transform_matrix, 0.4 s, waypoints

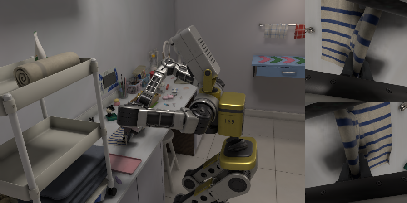R 455 14 781, 38 -2 -92, 92 -2 38, 16. L 459 119 780, 38 -2 -93, -92 2 -38, 13. Base. Camera -159 1219 1492, 35 -86 -37, -93 -36 -6
right matrix: 0.028 0.924 0.380 0.455 1.000 -0.022 -0.021 0.014 -0.011 0.381 -0.925 0.781; gripper: 0.016
left matrix: -0.030 -0.925 0.379 0.459 -0.999 0.024 -0.022 0.119 0.011 -0.379 -0.925 0.780; gripper: 0.013
base: 0.000 0.000 0.000

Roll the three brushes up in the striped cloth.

right matrix: 0.038 0.815 0.578 0.455 0.999 -0.020 -0.038 0.014 -0.019 0.579 -0.815 0.783; gripper: 0.008
left matrix: -0.046 -0.821 0.568 0.457 -0.999 0.028 -0.040 0.120 0.017 -0.570 -0.822 0.781; gripper: 0.006
